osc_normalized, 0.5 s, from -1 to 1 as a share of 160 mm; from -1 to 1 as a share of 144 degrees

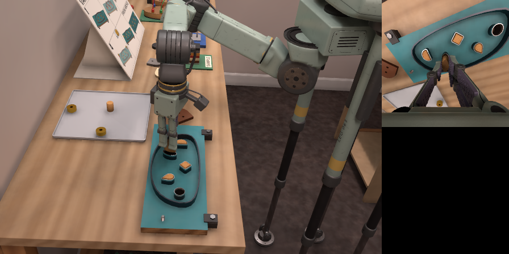R 626 192 77, 0 0 -100, 51 86 0, 15. Base. Camera 740 935 687, -17 -78 -60, -98 17 6

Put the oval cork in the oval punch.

[0.003, 0.002, -0.067, 0.000, 0.000, -0.003, 0.86, 0.000, 0.000, 0.000]
